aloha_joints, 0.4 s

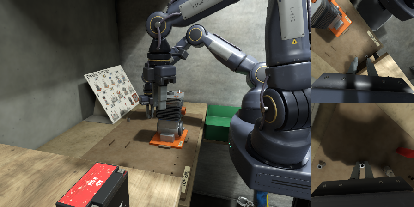R joints 0 58 -11 71 -14 51 -127, 590 -248 828, 0 0 -100, -77 -64 0, 13. L joints -70 33 -79 106 14 65 33, 406 188 1051, 1 0 -100, -70 71 -1, 26. Torso joints 529. Base. Camera 242 742 1242, 29 -91 -31, -95 -30 -1
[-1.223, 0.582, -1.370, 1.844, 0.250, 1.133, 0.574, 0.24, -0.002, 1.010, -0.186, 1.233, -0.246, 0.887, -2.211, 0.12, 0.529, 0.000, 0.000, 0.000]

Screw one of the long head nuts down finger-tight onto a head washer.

[-1.223, 0.582, -1.371, 1.844, 0.250, 1.133, 0.574, 0.24, -0.019, 0.948, -0.172, 1.242, -0.257, 0.947, -2.235, 0.00, 0.529, 0.000, 0.000, 0.000]
